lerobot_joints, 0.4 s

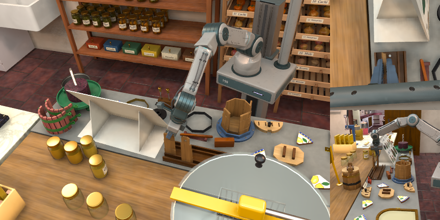R joints 6 52 20 65 -40 65 94, 735 -24 141, 12 -33 -93, -94 -35 0, 6. Torso joints 571. Base. Camera 1406 584 1127, -54 -50 -68, -62 78 -8
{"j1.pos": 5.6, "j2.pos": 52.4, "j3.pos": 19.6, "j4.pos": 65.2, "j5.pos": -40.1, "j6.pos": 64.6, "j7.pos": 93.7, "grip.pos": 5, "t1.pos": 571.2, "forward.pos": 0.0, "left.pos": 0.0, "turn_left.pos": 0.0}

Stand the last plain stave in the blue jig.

{"j1.pos": 4.8, "j2.pos": 46.9, "j3.pos": 22.4, "j4.pos": 67.9, "j5.pos": -39.6, "j6.pos": 68.9, "j7.pos": 95.8, "grip.pos": 0, "t1.pos": 571.2, "forward.pos": -0.1, "left.pos": 0.0, "turn_left.pos": 0.0}
